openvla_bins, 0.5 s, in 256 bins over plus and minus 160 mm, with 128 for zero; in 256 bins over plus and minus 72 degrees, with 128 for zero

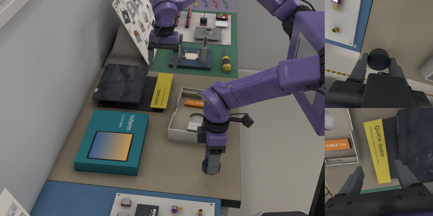R 2 -151 1650, -3 83 55, -99 -9 9, 72. L 135 151 1298, -3 83 55, -2 -55 83, 50. Base. Camera 919, 3 -83 -55

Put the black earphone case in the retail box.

128 128 128 128 128 128 196 124 73 201 128 127 128 117 128 128 128
